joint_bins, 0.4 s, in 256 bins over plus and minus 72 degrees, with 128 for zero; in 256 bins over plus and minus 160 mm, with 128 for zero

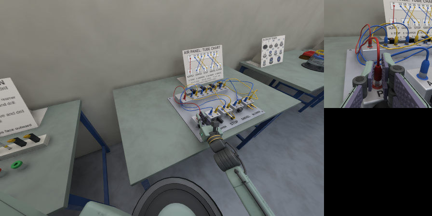R joints 110 72 -107 141 24 -11 -140, 684 -59 901, 90 42 -9, 43 -90 2, 11. Torso joints 621. Base. Camera 235 25 1354, 69 21 -69, 30 -95 0

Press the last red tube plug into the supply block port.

128 127 128 128 128 128 128 47 128 128 128 128
